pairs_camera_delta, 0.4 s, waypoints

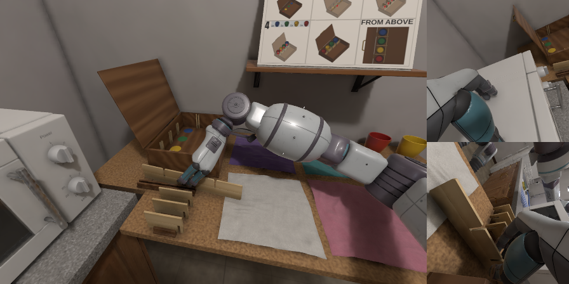R -75 107 543, -56 60 57, -30 50 -81, 22, tips 21 37 153, 30 79 155, 6 80 154. L -487 18 191, 0 85 52, 20 51 -84, 119, tips 21 14 152, 30 -130 154, 6 -130 154. Base. Head -12 31. Camera 1328, 0 -85 -52

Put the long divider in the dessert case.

R: position x=+1 y=+9 z=+5 grip=+1 thumb thumb_x=+0 thumb_y=-1 thumb_z=+0 index index_x=+0 index_y=+0 index_z=+0 middle middle_x=+0 middle_y=+0 middle_z=+0 | L: position x=+0 y=+0 z=+0 | base forward=+0 left=+0 turn_left=+0.0 | head pan=+0.1 tilt=+0.1
